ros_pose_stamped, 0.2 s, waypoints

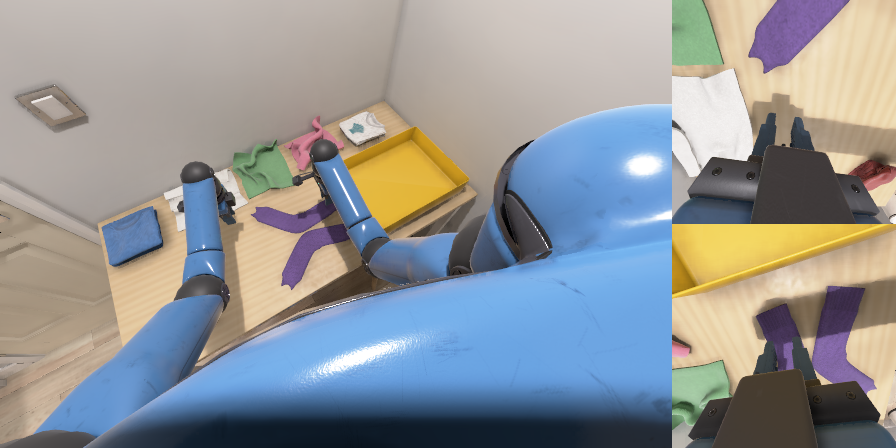R 534 -207 92, 0 -1 -100, -100 0 0, 25. L 606 118 92, 0 0 -100, -99 17 0, 24. Base. Camera 87 -27 851, 40 -19 -89, -43 -90 0
right_pose: {position: {x: 0.5343, y: -0.2075, z: 0.0919}, orientation: {x: 0.708, y: -0.706, z: 0.003, w: 0.002}}
right_gripper: {position: 0.0249}
left_pose: {position: {x: 0.6057, y: 0.1176, z: 0.0923}, orientation: {x: -0.643, y: 0.766, z: 0.000, w: 0.001}}
left_gripper: {position: 0.0243}
base: {forward: 0.0000, left: 0.0000, turn_left: 0.000}

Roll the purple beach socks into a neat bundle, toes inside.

right_pose: {position: {x: 0.5260, y: -0.1783, z: 0.0916}, orientation: {x: 0.713, y: -0.701, z: -0.001, w: 0.003}}
left_pose: {position: {x: 0.6057, y: 0.1174, z: 0.0923}, orientation: {x: -0.649, y: 0.761, z: -0.001, w: 0.004}}
base: {forward: 0.0079, left: -0.0275, turn_left: 0.000}
